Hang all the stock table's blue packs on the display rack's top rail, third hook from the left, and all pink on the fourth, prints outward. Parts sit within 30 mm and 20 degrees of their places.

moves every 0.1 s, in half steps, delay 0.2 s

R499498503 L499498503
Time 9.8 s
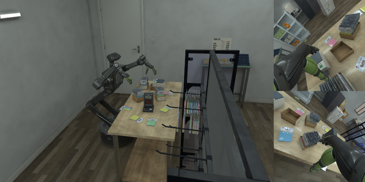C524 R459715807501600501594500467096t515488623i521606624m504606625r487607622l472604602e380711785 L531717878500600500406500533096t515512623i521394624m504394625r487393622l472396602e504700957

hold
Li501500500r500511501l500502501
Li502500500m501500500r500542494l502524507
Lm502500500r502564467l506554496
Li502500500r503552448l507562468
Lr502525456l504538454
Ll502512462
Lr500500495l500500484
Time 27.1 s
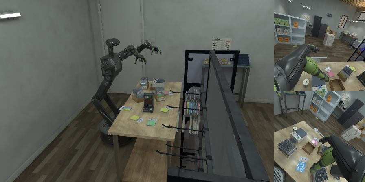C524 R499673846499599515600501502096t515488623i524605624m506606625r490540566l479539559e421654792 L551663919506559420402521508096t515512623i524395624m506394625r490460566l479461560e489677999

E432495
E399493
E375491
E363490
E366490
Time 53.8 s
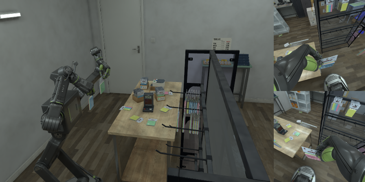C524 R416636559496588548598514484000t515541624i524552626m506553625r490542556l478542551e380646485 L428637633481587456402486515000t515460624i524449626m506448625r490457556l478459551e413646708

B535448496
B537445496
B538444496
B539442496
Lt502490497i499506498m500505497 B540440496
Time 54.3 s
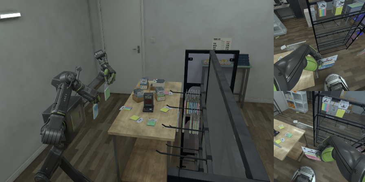C524 R430637527496588548598514483000t515541624i524552626m506553625r490542556l478542551e392646454 L442637601480588456402486516000t515460624i524449626m506448625r490457556l478459551e429646676

B541439496
Rm500496498r500501500 B541439496
B542439495
B541439495
B540440496
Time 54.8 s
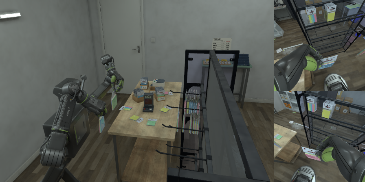C524 R445637490497588548597514482000t515541624i524552626m506553625r490542556l478542551e407646417 L459637564479588456403486518000t515461624i524449626m506448625r490457556l478459551e447646639

B540441496
B539442496
B538444496
B536447497
L498498502 B534450497
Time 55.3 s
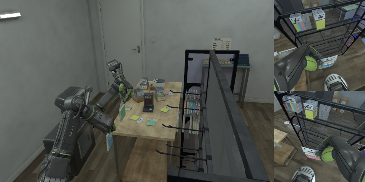C524 R460637453498587548597514480000t515541624i524552626m506553625r490543556l478542551e420646381 L475637527479588457403486519000t515461624i524449626m506448625r490457556l478459551e463646602

B532453497
B530456497
B527459497
B524463497
B521469498
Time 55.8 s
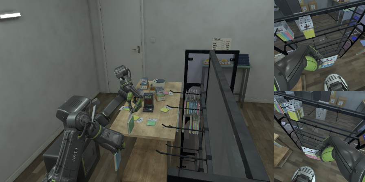C524 R471637423498587549597514479000t515541624i524552626m506553625r490543556l478542551e430646353 L487636497478588457403486521000t515461624i524449626m506448625r490457556l478459551e476646573

B519473498
B516477498
B513482499
B509487499
B505492499
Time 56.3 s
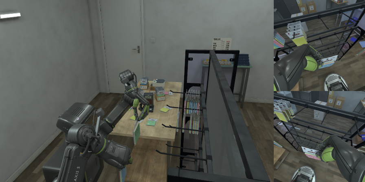C524 R478637405499587549597514478000t515541624i524552626m506553625r490543556l478542551e436646337 L494636479478588457403486521000t515461624i524449626m506448625r490457556l478459551e483646557

Lt502489496m500504498
hold
hold
hold
hold
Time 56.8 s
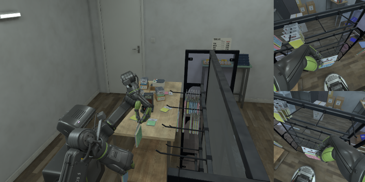C524 R478636402499587548597514478000t515541624i524552626m506553625r490543556l478542551e436646335 L495636476478588457403486522000t516460624i524449626m507448625r490457556l478459551e484646555

hold
hold
hold
hold
hold
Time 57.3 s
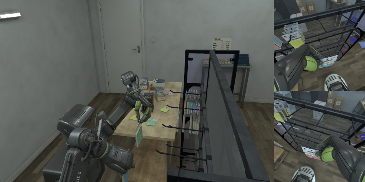C524 R479637402499587549597514478000t515541624i524552626m506553625r490543556l478542551e436646335 L496637475478588457403486521000t516460624i524449626m507448625r490457556l478459551e484646555

hold
hold
R515490501 L512490489
R531480503 L527480475500502500500
R550472503500502500500 L545470463
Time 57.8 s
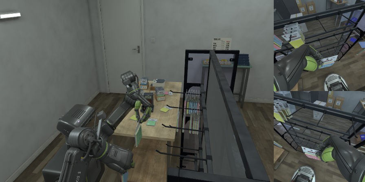C524 R479636402499587548597514478000t515541624i524552626m506553625r490543556l478542551e437646335 L496636476478588457403486521000t516460624i524449626m507448625r490457556l478459551e485646554

R562466504e523470532 L555464455500502500500
R569460505500504500500e518462535 L559462452500502500500
R562460504e520466536 L555462453498502498500
R550468505 L545466461498502498500
R536476504500502498500 L533476472
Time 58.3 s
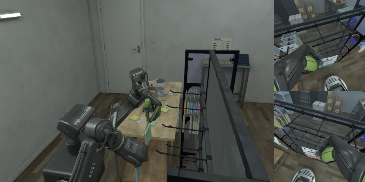C524 R495628403499587549596515476000t515541624i524552626m506553625r490543556l478542551e443638344 L510628464476588458404485524000t516460624i524449626m507448625r490457556l478459551e490639539

R517484504 L515486484
R502494502 L501494496
hold
hold
hold
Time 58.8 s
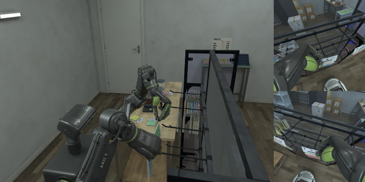C524 R502624404499588548596514475000t515541624i524552626m506553625r490543556l478542551e446636347 L516624459476587458404486524000t516460624i524449626m507448625r490457556l478459551e491637534

hold
hold
hold
hold
R508504498 L508504498
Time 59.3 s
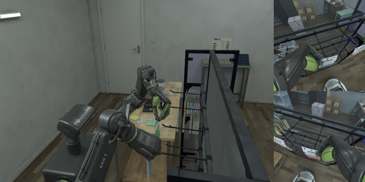C524 R502624404500587548596514475000t515541624i524552626m506553625r490543556l478542551e446636347 L516624459476587457404486524000t516460624i524449626m507448625r490457556l478459551e491637534

R520510496 L519510494
R523514495 L523514493500502500500
R521514493 L521514495
R515514495 L518512496
R513512495 L514510497500500498500
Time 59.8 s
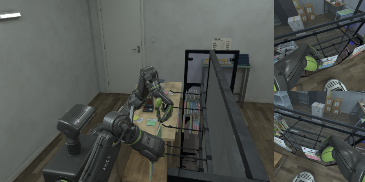C524 R507627403500587548596514476000t515541624i524552626m506553625r490543556l478542551e448638347 L520626458476587458404486525000t516460624i524449626m507448625r490457556l478459551e493639533

R513510495 L514510497
R513510495 L514510499
R507508496 L510506500
hold
L496498501
